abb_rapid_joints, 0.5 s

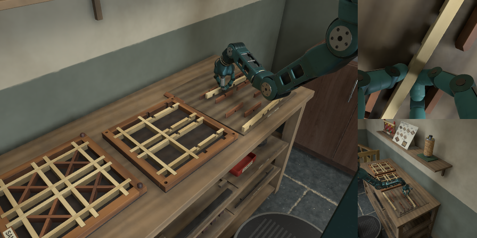R joints 20 34 73 4 -66 159, 599 -205 38, -1 -17 -99, -100 5 0, 7, tips 0 -22 152, 6 3 149, -6 3 149. Torso joints 656. Base. Camera -98 803 745, 57 -56 -60, -70 -71 0
MoveAbsJ [19.7,33.5,72.9,3.7,-65.6,159.3], vmax, fine, tool0;
g_MoveTo 6.5;
Set_thumb [0.0,-21.6,151.7];
Set_index [5.6,3.2,149.4];
Set_middle [-5.7,3.3,148.9];
Set_torso [656.0];
Set_base [0.0,0.0,0.0];

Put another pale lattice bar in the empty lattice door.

MoveAbsJ [19.7,35.0,78.1,3.6,-72.2,159.8], vmax, fine, tool0;
g_MoveTo 7.3;
Set_thumb [0.0,-0.7,140.4];
Set_index [-16.0,-9.6,132.4];
Set_middle [15.1,-8.6,132.0];
